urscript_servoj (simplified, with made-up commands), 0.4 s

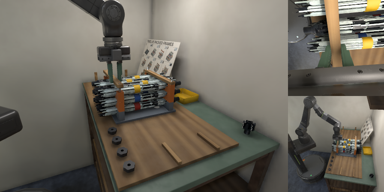R joints 46 39 83 0 58 -92, 367 -413 172, 0 0 -100, 72 -70 0, 21. Torso joints 443. Base. Camera -151 -734 343, 87 34 -37, 37 -93 1
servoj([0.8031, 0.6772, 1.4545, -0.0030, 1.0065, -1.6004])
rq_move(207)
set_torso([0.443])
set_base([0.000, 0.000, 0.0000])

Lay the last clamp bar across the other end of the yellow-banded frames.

servoj([0.8054, 0.7016, 1.4656, 0.0032, 0.9734, -1.6065])
rq_move(255)
set_base([0.000, 0.000, 0.0001])
